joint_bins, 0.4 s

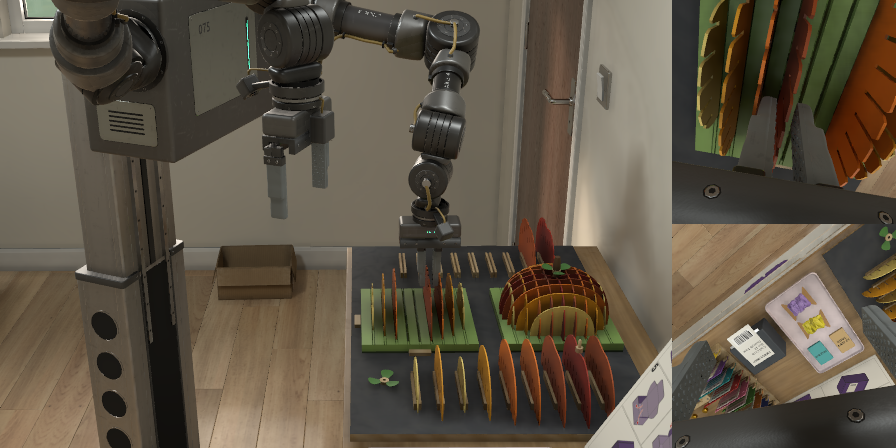R joints 139 45 -131 117 -73 28 154, 454 -356 448, 0 0 -100, 0 100 0, 110. L joints 83 13 -118 95 -62 -9 104, 473 122 110, 0 1 -100, -92 -40 0, 13. Torso joints 886. Base. Camera 984 -1385 888, -39 84 -39, 91 42 -2

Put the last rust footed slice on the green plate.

128 128 128 127 128 128 127 255 132 129 131 133 124 131 131 31 128 128 128 128
